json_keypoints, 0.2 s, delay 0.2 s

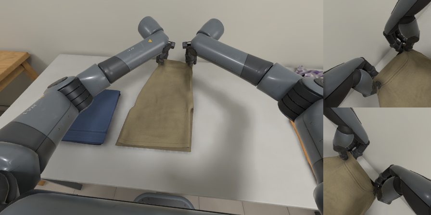R 747 -74 878, -3 0 -100, 97 24 -3, 0, tips 17 44 121, 25 59 125, 6 57 124, -13 53 121. L 746 65 877, -3 2 -100, -97 24 3, 0, tips 16 -43 121, 24 -56 125, 6 -57 124, -13 -51 121. Base. Head 6 53. Camera 125 7 1313, 60 6 -80, 10 -100 0
{"right": {"points": [750.2, -74.0, 998.1, 737.3, -76.6, 878.4, 756.7, -71.9, 877.9], "thumb": [16.9, 44.4, 120.5], "index": [24.6, 58.7, 124.5], "middle": [5.6, 57.1, 123.8], "ring": [-13.1, 52.9, 121.0]}, "left": {"points": [749.5, 62.5, 996.5, 736.3, 67.2, 876.9, 755.7, 62.4, 876.3], "thumb": [16.1, -42.8, 121.1], "index": [24.3, -56.2, 124.6], "middle": [5.6, -57.1, 124.1], "ring": [-13.0, -51.4, 121.2]}, "base": [0.0, 0.0, 0.000], "head": [0.100, 0.921]}

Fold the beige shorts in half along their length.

{"right": {"points": [726.0, -73.9, 1039.9, 712.8, -76.5, 920.3, 732.3, -71.7, 919.7], "thumb": [19.9, 63.4, 111.5], "index": [23.6, 41.7, 117.5], "middle": [5.6, 50.1, 120.6], "ring": [-13.1, 51.9, 121.0]}, "left": {"points": [725.5, 61.9, 1037.6, 712.0, 66.6, 918.1, 731.4, 61.8, 917.4], "thumb": [20.1, -62.0, 111.8], "index": [23.4, -39.6, 117.4], "middle": [5.6, -49.3, 120.4], "ring": [-13.0, -50.4, 121.2]}}
